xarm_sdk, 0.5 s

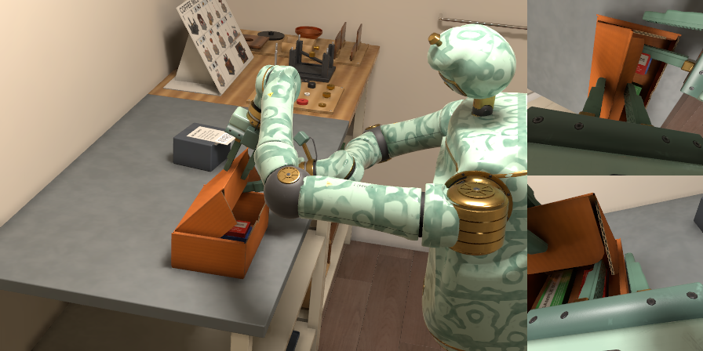R 564 -89 966, 96 7 -27, 8 -100 3, 30. L 572 -14 1031, 36 1 -93, -93 -4 -36, 29. Base. Camera 132 1560 1781, 21 -88 -42, -96 -26 5
right.set_servo_cartesian([564.4, -89.4, 965.8, 173.0, -74.5, 11.3])
right.set_gripper_position(235)
left.set_servo_cartesian([572.0, -13.9, 1031.3, -158.6, -0.1, -87.6])
left.set_gripper_position(224)
base.move(0.0, 0.0, 0.0)

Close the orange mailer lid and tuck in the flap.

right.set_servo_cartesian([530.5, -100.7, 977.4, 161.3, -70.3, 25.6])
left.set_servo_cartesian([572.3, -14.0, 1030.5, -158.6, 0.0, -87.6])
left.set_gripper_position(208)
base.move(0.1, -0.1, 0.0)
